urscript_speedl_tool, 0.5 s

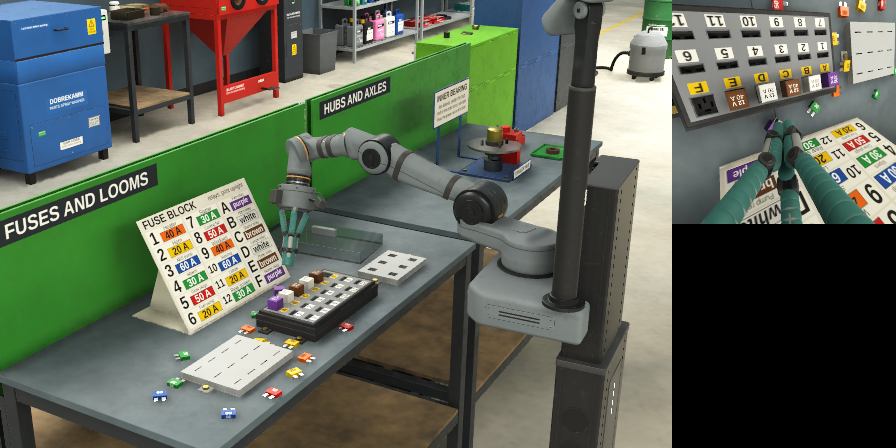R -127 950 2285, -12 90 -41, 6 -40 -91, 2. Base. Camera 1875, 0 35 94, 100 0 0

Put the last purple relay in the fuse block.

speedl(in_tool([-0.049, -0.020, 0.052, 0.41, 0.44, -1.66]), a=5)
rq_move(255)
set_base([0.000, 0.000, 0.000])
